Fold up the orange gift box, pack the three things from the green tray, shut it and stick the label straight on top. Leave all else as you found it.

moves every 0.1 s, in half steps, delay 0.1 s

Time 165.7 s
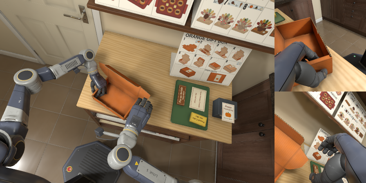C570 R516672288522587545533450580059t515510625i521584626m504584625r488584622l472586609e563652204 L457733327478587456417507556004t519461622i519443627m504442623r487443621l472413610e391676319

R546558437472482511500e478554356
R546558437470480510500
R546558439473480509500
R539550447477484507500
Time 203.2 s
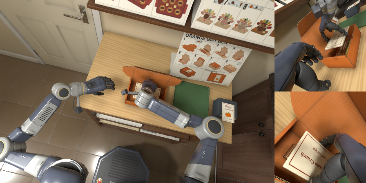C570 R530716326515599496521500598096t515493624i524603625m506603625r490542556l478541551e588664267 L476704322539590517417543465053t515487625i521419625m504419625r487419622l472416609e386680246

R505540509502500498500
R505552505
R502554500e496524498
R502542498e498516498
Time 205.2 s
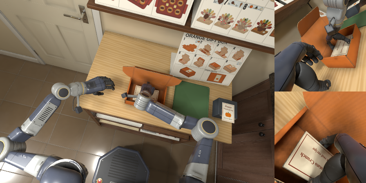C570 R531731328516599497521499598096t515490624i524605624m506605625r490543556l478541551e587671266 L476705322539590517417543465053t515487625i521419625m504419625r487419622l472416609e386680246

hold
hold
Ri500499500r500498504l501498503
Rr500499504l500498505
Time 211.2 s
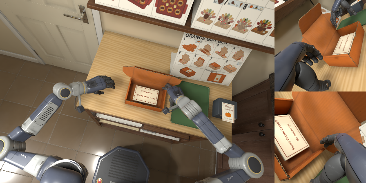C570 R564714319501600509470492595096t515487623i524606624m506606625r490540566l479539560e623667232 L476706325537591519419541459053t515487625i521419625m504419625r487419622l472416609e386679247

R587502499511476506500e519526434 L514526560501466508500
R573508515516496504500 L512526560503466506500
R553512529518514500500 L513524556503468506500
R538514537516522498500 L513522554503470506500e529480554
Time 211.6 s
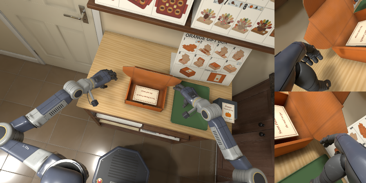C570 R581715321496598519462481591096t515487623i524606624m506606625r490540566l479539560e627672218 L479712339525593527429537440053t515487625i521419625m504419625r487419622l472416609e388668257

R527514538517526496500m500501500 L513522556503468506500e535544543
R521514541517528496500 L516522561501466506500
R518512547517530496500 L520522565503464506500
R509510552512528498500 L527518560503468506500
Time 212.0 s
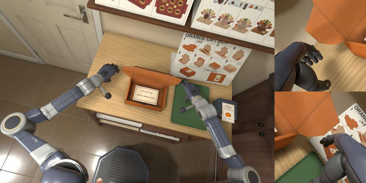C570 R588719331503595531480470593096t515487623i524606624m506606625r490540566l479539560e626678219 L482718353514594532443534425053t515487625i521419625m504419625r487419622l472416609e396672268

R493506552506522499500 L534510549502476502500
R487502539502514498500 L530504532502484500500
R492498517502506498500 L513500512
hold
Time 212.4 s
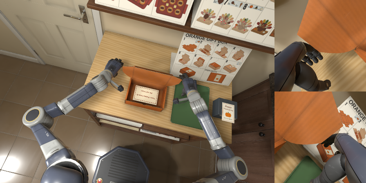C570 R587720342508594534493467594096t515487623i524606624m506606625r490540566l479539560e620685228 L488720363507594535455534417053t515487625i521419625m504419625r487419622l472416609e407682277

L499496496
R499498496
hold
hold
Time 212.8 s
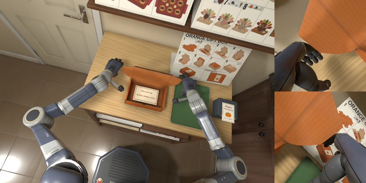C570 R587720341509593535493466594096t515487623i524606624m506606625r490540566l479539560e620686228 L488720362507593535455534417053t515487625i521419625m504419625r487419622l472416609e408682277

hold
hold
Rr500499501
Ri499500501m499500500r500498512l500499504
Ri498500501r498508537l501500525
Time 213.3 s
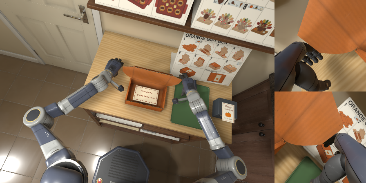C570 R587720341509593534493466594096t515487623i524606624m506606625r490540567l479539560e619686228 L488720362507593535455534418053t515487625i521419625m504419625r487419622l472416609e408682277

Ri498499500m498500500r497540552l497523545
Rr497564539l491557538
Ri499500500r499548516l493557516
Rr501523500l497538495
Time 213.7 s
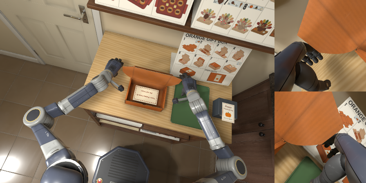C570 R587720341509593534493466594096t515487623i522606624m504606625r487589624l473579610e619686228 L488720362507593535455534417053t515487625i521419625m504419625r487419622l472416609e408682277

Rr501512498l500515494
Rl500507496
Rt500501500r500505499
Rl500502499
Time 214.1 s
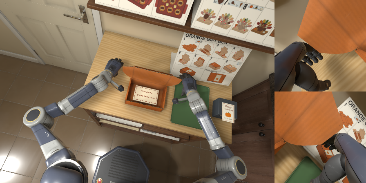C570 R587720341509593534493466594096t515488623i521606624m504606625r488607622l472603603e619686228 L488720362507593535455534418053t515487625i521419625m504419625r487419622l472416609e408682277

hold
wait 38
R490498503t500515502i500487502m500492500r500492500l500494503 L511498495
R481498506t500518502i500484502m500488500r500488500l500491505e494496517 L519498494500498500500
R483502504t500516501i500487500m500488500r500489500 L517502494
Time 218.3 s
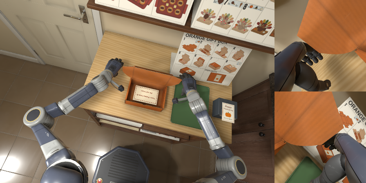C570 R586720342509593534493466594096t515492623i521602625m504604625r488604622l472602603e619686229 L489720362507593535455534417053t515487625i521419625m504419625r487419622l472416609e408683277

R488506498t500512500i500491500m500488500r500489500l501494503 L509506493
R489506491t500505500i500491500m500488500r500489500l501492503 L504506486e500500500
R488504482t500505500i500496500m500489500r500489500l500489502 L501504478
R487502476i500497500m500495500r500496500l500495501 L501502474
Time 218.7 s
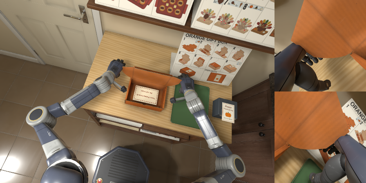C570 R584721342508593535494466594061t515510625i521585626m504587625r488588622l473592608e619686230 L491721361507593535456534417053t515487625i521419625m504419625r487419622l472416609e410684278

R485502474t500503500m500500499r500497500l500496499 L502502472
R485502474t501513498i500493499m500498499 L502502472
R485502476t500503500i500498500m500498500 L501502474
Rt500497500i500501500m500499501 L502500482
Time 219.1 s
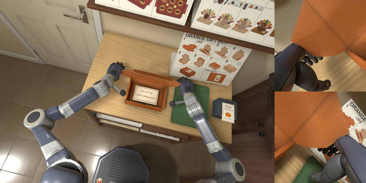C570 R583721337507593535494466594050t515516624i521580625m504582625r488582622l473583609e619689226 L490721356508593535457535417053t515487625i521419625m504419625r487419622l472416609e407686275

R491500495
Rt500496500i500501500
hold
R491500495 L505500493
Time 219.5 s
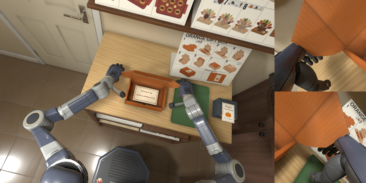C570 R582721335507593535494466594053t515513624i521581626m504581626r488582622l473583609e619689225 L490721354508593535457535417053t515487625i521419625m504419625r487419622l472416609e407686274

R484500484499504496500 L505500478499494504500
R478500471499510496500e492516501 L505500464499488504500
R470500468501508496500e492516501 L511500461502490502500
R467500474501506496500 L515498464502494502500
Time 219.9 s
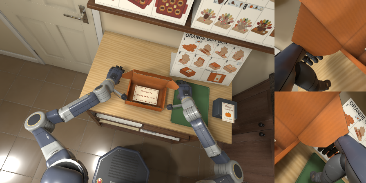C570 R580721332509594534498466594053t515513624i521581626m504581626r488582622l473583609e619691223 L491721350506594535461534414053t515487625i521419625m504419625r487419622l472416609e407689273

R462498479 L522498467
R460498485 L530498470e520502515
R459498491 L536498474
R458498495 L537498481
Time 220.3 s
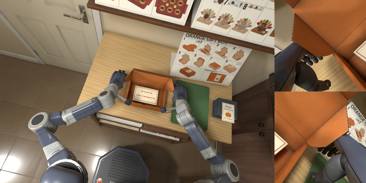C570 R572721328510593534499466594053t515513624i521581626m504581626r488582622l473583609e617695224 L496721343505593535463534414053t515487625i521419625m504419625r487419622l472416609e409692273

R460500499 L536498485
R465500504 L534500488
R480500501 L521500493
R494498499 L507500495
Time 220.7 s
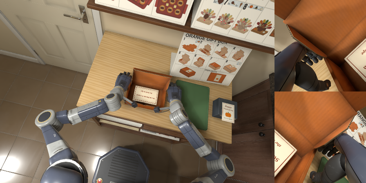C570 R565721328511593534500466594053t515513624i520580625m504581626r488582622l473583609e613696229 L502721341504593535463534414053t515487625i520419625m504419625r487419622l472416609e415693276

R516498498e511490493 L485498504
R540498499e518484482 L464498513e475486491
R554498503e521484477 L453500524e469482488
R558494507500498500500 L449496532500502502500e469478488
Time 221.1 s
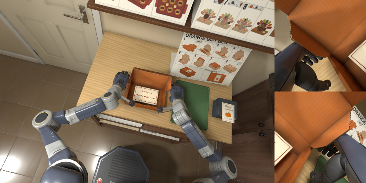C570 R570721329511593534499466594053t515513624i521581626m504581626r488582622l473583609e615695227 L498721343504593535462534414053t515487625i521419625m504419625r487419622l472416609e412692275

R559474512498486500500 L449474534500514502500e459456489
R553452511498474504500 L456450531498524498500e451432492
R526436514498472512500 L481438524493528491500e465420506
R495430520495474520500 L512430518488528484500e489420521
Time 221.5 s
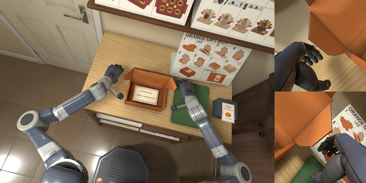C570 R582714332505594534488467594053t515513624i521581626m504581626r488582622l473583609e622685222 L488714351509594533452533419053t515487625i521419625m504419625r487419622l472416609e403682272

R476430527493476525500 L532428514482524480500
R468434528492476529500 L541434513481522477500
R466440526492478527500 L539440511483522478500
R471448520493482523500 L533448506484518480500
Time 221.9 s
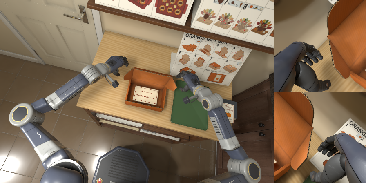C570 R576699338481594527476469592053t515513624i521581626m504581626r488582622l473583609e624673228 L496699354528594518442531425053t515487625i521419625m504419625r487419622l472416609e403668277

R483470508496490514500 L518470500491512489500
R494490499499496504500 L506490497
hold
hold
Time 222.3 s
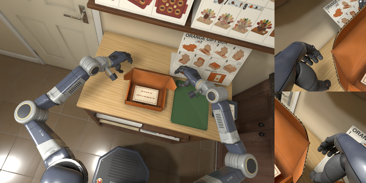C570 R573694340471593523472469591053t515513624i521581626m504581626r488582622l473583609e622672233 L500694355536593510439531427053t515487625i521419625m504419625r487419622l472416609e407669280

hold
hold
R498500498
L500500498
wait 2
R480500499498500502500 L513498490498498500500e505488507
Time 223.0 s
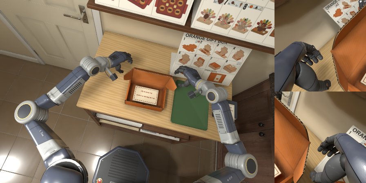C570 R572694340471593523473469591053t515513624i521581626m504581626r488582622l473583609e622672233 L500694355536593510439531427053t515487625i521419625m504419625r487419622l472416609e407669280

R464500497496498501500 L529498480496498499500e511484511
R459498489 L530500472e509486509
R462498479502500498500 L524500467502500500500e502494502
R463498477506500499500 L525498463504500499500e500498500
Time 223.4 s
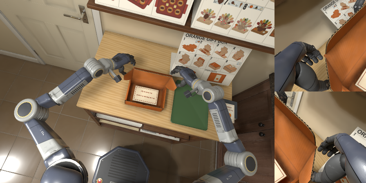C570 R566694339471593521472471591053t515513624i521581626m504581626r488582622l473583609e621671235 L505694351536593509439530426053t515487625i521419625m504419625r487419622l472416609e407666282

R460500479506500499500 L529500463506500499500e502496502
R460504481508500499500 L528504467508500499500
R464508481512500498500 L526508469512500498500
R475516473523500497500e508522473 L515516466521500495500t502499499
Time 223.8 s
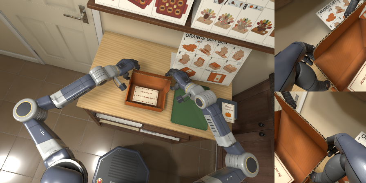C570 R558695335472592526472466590054t513512624i521581626m504581626r488582622l473583609e622671233 L511695344536592513440534428054t514488625i521419625m504419625r487419622l472416609e407666281

R485524462531500496500t503501501e508546453 L499524460529500494500
R490526456533500494500 L494526455533500492500t503499500
R489528458535500492500 L494528457535500492500
R491532462535500492500t503501500 L493532461537500493500
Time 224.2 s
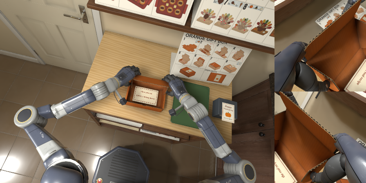C570 R555699328475586544470450581054t514512625i521581626m504581626r488582622l473583609e623681224 L512699337540586532441550437053t514487624i521419625m504419625r487419622l472416609e403678274

R492536465535500492500t504501500 L492536465537500493500t503499500
R492540469535500492500i500499500 L494540469535500492500t503499500i499501500
R493542473535500492500 L495542473535500492500i499502500
R495542475535500492500 L495542475535500494500
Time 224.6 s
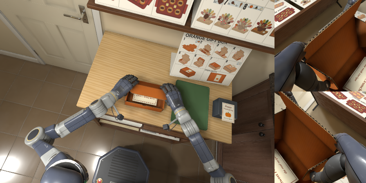C570 R553705322480572567467431564054t515513625i521582626m504581626r488582622l473583609e615703207 L510706330545571554445569454053t515487624i521418625m504419625r487419622l472416609e405704255

R497540479531500494500 L497538477531500494500
R498526488519500496500i500498500 L500524488519500496500
R499510496t501501499
Li501501501
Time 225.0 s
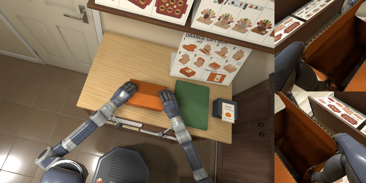C570 R552712318482556581464420547054t516513625i521581626m504581626r488582622l473583609e606714195 L510712326547556568448580470053t515487624i520419625m504419625r487419622l472416609e412718236

Lt502500501
L496498498t502504501i501497500m500496500r500496500l500496500
Ri501498499 L482494502t502514500i500487500m500487500r500488500l500489498
L467492508498500500500t502518499i500483499m500486500r500486500l500488497
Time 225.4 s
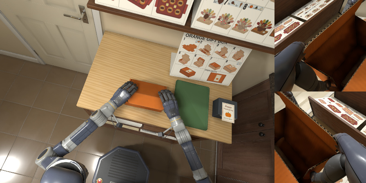C570 R552712318482556581464420548053t516513624i521581626m504581626r488582622l473583609e606714195 L510712326547556568448580470056t516489625i521418626m504418625r487418622l472415609e412718236

L465498524492502501500t501516499i500490500
L471510539485506504500t500512499
Rt501501501 L487516537477510505500t498500500i500501500
L503520527471512506500t498495500
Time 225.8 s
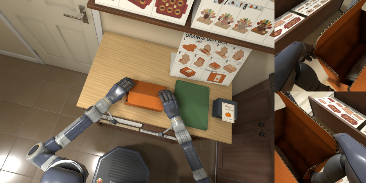C570 R552712318482556581464420548054t516513624i522581625m504581626r488582622l473583609e606714195 L503713331548561563446577467090t517508624i521403626m504405625r487404622l472403606e403708243

Ri499497501 L510522519469512508500t499494500
L510522515469510506500
Rt500501500 L509522507479508505500
R502498498 L506522499490504503500
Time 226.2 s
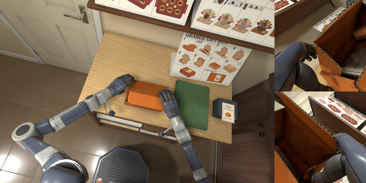C570 R552712318482556581464420548054t515513625i521581626m504581626r488582622l473583609e606714195 L505718336549576542439565455083t515502624i521404626m504404625r487404622l472403606e397686263

R517494496 L503514494494502501500
R536486490
R552472485498500500500
R559462477494502501500
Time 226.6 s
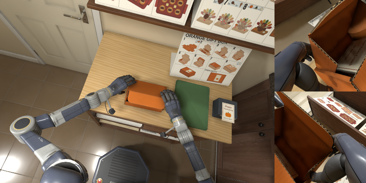C570 R556711317482556581464420548053t515512625i521580626m504581626r488582622l473583609e609710194 L505722336549579537437561452084t516502624i521403625m504404625r487404622l472403606e398682266

R538462473482508502500i500501500
R506468471473514503500 Li500503500
R488472470469516504500i500502500
R482474471467514504500
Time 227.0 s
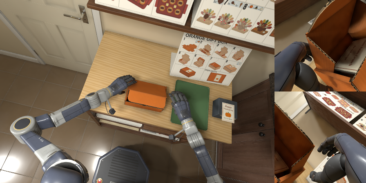C570 R564704312486566574468426559052t515513625i521580626m504581626r488582622l473583609e616701191 L505722336549579537437561452084t516502624i521402625m504404625r487404622l472403606e398682266

R480476471467514502500t500499500 L500500498i501504501
R480478471469514502500
R478478471469516504500
R474480470467516504500 Li500504501
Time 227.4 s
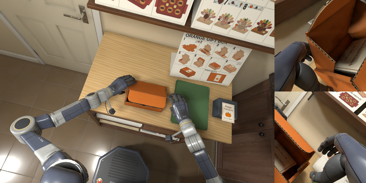C570 R560699305491582557477443579053t515513625i521581626m504581626r488582622l473583609e617702198 L505722336549579537437561452084t516502624i521403625m504404625r487404622l472403606e398682266

R466482469467516502500e513458599
R457484470468516500500e506450612 Li501505501
R446488469470516500500e490446624 Li501505501
R438492468470518500500
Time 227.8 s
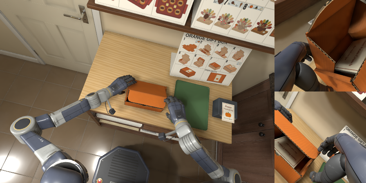C570 R553695298495593536489464592053t515513625i521581626m504581626r488582622l473583609e618694219 L506722336549579537437562452083t516502624i521403625m504404625r487404622l472403606e398682266

R434492467468518498500
R432492467468518498500e437434625
R432494467468518500500e440418605 Li501505501
R434496467470516500500e443414583
